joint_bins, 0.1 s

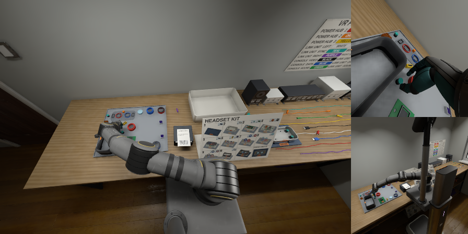R joints -77 73 -34 55 -2 40 70, 431 478 831, 0 0 -100, 100 2 0, 15, tips 12 20 105, 13 59 105, 6 36 62. Torso joints 576. Base. Head -5 55. Camera 11 154 1537, 57 -5 -82, -9 -100 0

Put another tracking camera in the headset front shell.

129 132 128 124 128 128 129 46 128 128 128 128 128 128 128 128 128 128 128 128 128 128 128
